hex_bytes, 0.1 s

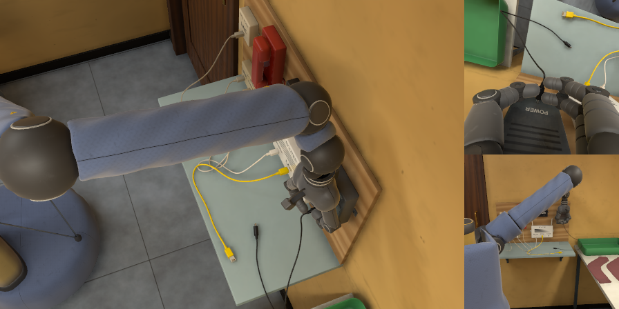R 177 1031 501, 7 100 5, -54 -1 84, 3, tips 0 -15 159, 15 12 159, -15 10 160. Base. Camera 1238, 0 85 53, 100 0 0

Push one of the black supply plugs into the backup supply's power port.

7F6801812800800800FFF800800800800800800800800800800800800
